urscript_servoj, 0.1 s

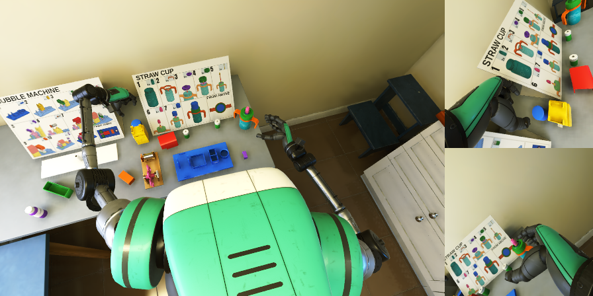R joints 9 44 -28 110 37 -13 86, 519 -102 984, 32 91 -24, 94 -33 -1, 81, tips 15 -1 124, 21 95 125, 4 95 125, -13 95 122, -27 93 108. L joints 45 48 -11 57 70 -76 -49, 567 484 968, 0 1 -100, -86 51 1, 37, tips 15 -11 125, 15 -82 125, 7 -44 74, -10 -40 66, -21 -40 60. Torso joints 328. Base. Camera -17 25 1849, 44 4 -90, 9 -100 0
servoj([0.1507, 0.7700, -0.4922, 1.9162, 0.6466, -0.2221, 1.5018]) # right
rq_move(39) # right
set_thumb([0.015, -0.001, 0.124]) # right
set_index([0.021, 0.095, 0.125]) # right
set_middle([0.004, 0.095, 0.125]) # right
set_ring([-0.013, 0.095, 0.122]) # right
set_little([-0.027, 0.093, 0.108]) # right
servoj([0.7834, 0.8349, -0.1975, 0.9988, 1.2260, -1.3286, -0.8550]) # left
rq_move(157) # left
set_thumb([0.015, -0.011, 0.125]) # left
set_index([0.015, -0.082, 0.125]) # left
set_middle([0.007, -0.044, 0.074]) # left
set_ring([-0.010, -0.040, 0.066]) # left
set_little([-0.021, -0.040, 0.060]) # left
set_torso([0.328])
set_base([0.000, 0.000, 0.0000])

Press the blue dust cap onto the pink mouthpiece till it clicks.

servoj([0.1533, 0.7842, -0.4449, 1.9870, 0.6389, -0.2824, 1.5313]) # right
rq_move(38) # right
set_ring([-0.013, 0.096, 0.122]) # right
set_little([-0.028, 0.096, 0.107]) # right
servoj([0.7786, 0.8439, -0.1690, 1.0388, 1.2212, -1.3478, -0.8364]) # left
set_middle([0.006, -0.044, 0.074]) # left
set_torso([0.305])
set_base([0.000, 0.000, 0.0001])
